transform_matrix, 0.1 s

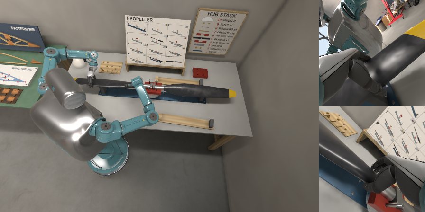R 562 -82 139, 0 0 -100, 86 50 0, 42, tips 15 21 124, 22 79 125, 4 76 125. L 360 260 140, -27 -15 -95, 81 50 -31, 95, tips 15 11 123, 21 -102 125, 3 -98 126. Base. Camera 4 -617 1199, 41 24 -88, 56 -83 4
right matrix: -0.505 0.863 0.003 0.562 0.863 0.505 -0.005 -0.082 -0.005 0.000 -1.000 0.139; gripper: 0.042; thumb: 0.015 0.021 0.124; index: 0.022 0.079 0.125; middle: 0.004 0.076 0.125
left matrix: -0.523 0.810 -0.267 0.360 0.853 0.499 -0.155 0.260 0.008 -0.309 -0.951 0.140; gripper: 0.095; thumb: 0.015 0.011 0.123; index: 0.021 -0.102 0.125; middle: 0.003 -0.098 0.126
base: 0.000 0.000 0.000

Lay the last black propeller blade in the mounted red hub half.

right matrix: -0.512 0.859 0.000 0.561 0.859 0.512 -0.005 -0.081 -0.004 -0.003 -1.000 0.136; gripper: 0.027; thumb: 0.016 0.055 0.112; index: 0.021 0.055 0.119; middle: 0.005 0.061 0.121
left matrix: -0.533 0.804 -0.263 0.359 0.846 0.510 -0.153 0.260 0.011 -0.304 -0.953 0.136; gripper: 0.080; thumb: 0.020 -0.032 0.125; index: 0.020 -0.075 0.128; middle: 0.003 -0.084 0.125
